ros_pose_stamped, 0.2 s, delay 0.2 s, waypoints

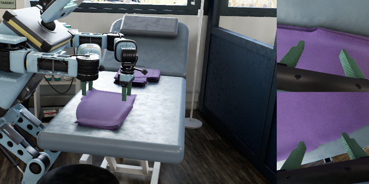R 332 56 785, 0 -1 -100, -9 -100 1, 77. L 541 37 783, -1 1 -100, -9 -100 -1, 77. Base. Camera 828 -1588 1358, -13 94 -32, 99 15 4
right_pose: {position: {x: 0.3316, y: 0.0556, z: 0.7847}, orientation: {x: 0.999, y: -0.044, z: 0.001, w: 0.003}}
right_gripper: {position: 0.0773}
left_pose: {position: {x: 0.5409, y: 0.0366, z: 0.7826}, orientation: {x: -0.999, y: 0.047, z: 0.004, w: 0.003}}
left_gripper: {position: 0.0767}
base: {forward: 0.0000, left: 0.0000, turn_left: 0.000}

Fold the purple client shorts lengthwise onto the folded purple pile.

right_pose: {position: {x: 0.3356, y: 0.0557, z: 0.7697}, orientation: {x: 0.999, y: -0.043, z: 0.001, w: 0.003}}
left_pose: {position: {x: 0.5378, y: 0.0372, z: 0.7688}, orientation: {x: -0.999, y: 0.046, z: 0.003, w: 0.003}}
base: {forward: -0.0005, left: 0.0004, turn_left: 0.000}
